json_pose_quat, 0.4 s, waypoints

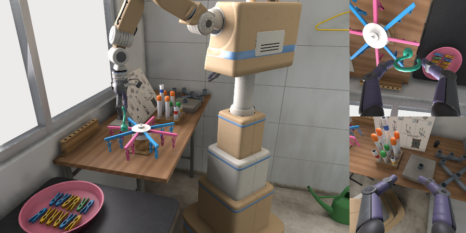R 354 -74 232, 46 61 -64, 80 -60 0, 46, tips 0 -32 146, 0 31 147. L 85 636 246, 0 0 -100, -80 59 0, 57, tips 0 37 145, 0 -37 146. Base. Camera -882 1019 648, 77 -51 -38, -56 -83 -1
{"right": {"position": [0.354, -0.074, 0.232], "rotation": [0.191, -0.811, -0.402, -0.380], "gripper": 0.046, "thumb": [0.000, -0.032, 0.146], "index": [0.000, 0.031, 0.147]}, "left": {"position": [0.085, 0.636, 0.246], "rotation": [0.003, -0.451, 0.893, 0.001], "gripper": 0.057, "thumb": [0.000, 0.037, 0.145], "index": [0.000, -0.037, 0.146]}, "base": [0.000, 0.000, 0.000]}

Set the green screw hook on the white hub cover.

{"right": {"position": [0.356, -0.076, 0.231], "rotation": [0.190, -0.811, -0.402, -0.380], "gripper": 0.047, "index": [0.000, 0.031, 0.146]}, "left": {"position": [0.087, 0.634, 0.247], "gripper": 0.042, "thumb": [0.000, -0.002, 0.132], "index": [0.000, 0.016, 0.120]}}
